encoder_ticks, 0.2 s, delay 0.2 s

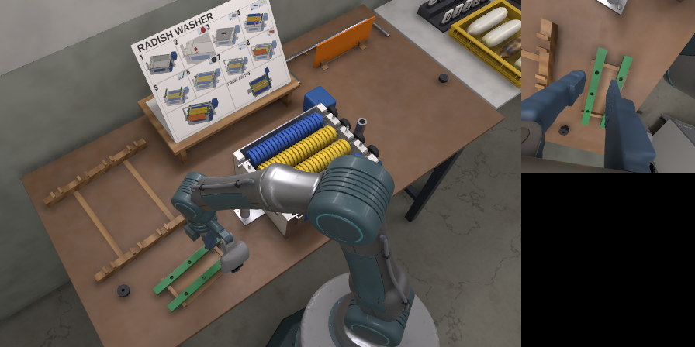R joints -38 14 119 -1 49 -69, 373 263 107, -1 -3 -100, -95 -30 2, 36. Torso joints 72. Base. Camera -78 342 1172, 46 -23 -86, -44 -90 0
1616,2204,3404,2037,2600,1266,36,72,0,0,2048

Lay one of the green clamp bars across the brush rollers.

1549,2277,3372,2048,2545,1321,36,72,0,0,2048
